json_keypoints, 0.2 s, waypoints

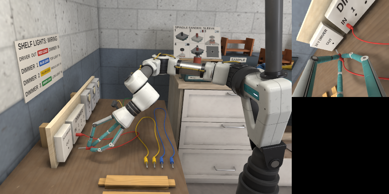R 731 52 59, 72 19 -67, -64 -17 -75, 11, tips 0 -10 198, 12 4 199, -12 5 199. Base. Camera 542 757 529, -2 -94 -35, -100 1 3
{"arm": {"points": [644.1, 29.2, 138.5, 740.7, 54.7, 70.1, 720.7, 49.5, 47.0], "thumb": [0.0, -10.2, 197.8], "index": [11.9, 4.4, 198.8], "middle": [-11.8, 5.1, 198.9]}, "base": [0.0, 0.0, 0.000]}

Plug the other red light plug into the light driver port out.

{"arm": {"points": [655.1, 31.9, 138.3, 749.0, 52.5, 65.8, 736.0, 49.7, 50.9], "thumb": [0.0, -9.9, 197.7], "index": [5.8, 3.3, 197.1], "middle": [-6.7, 3.7, 197.3]}, "base": [0.1, 0.0, 0.000]}
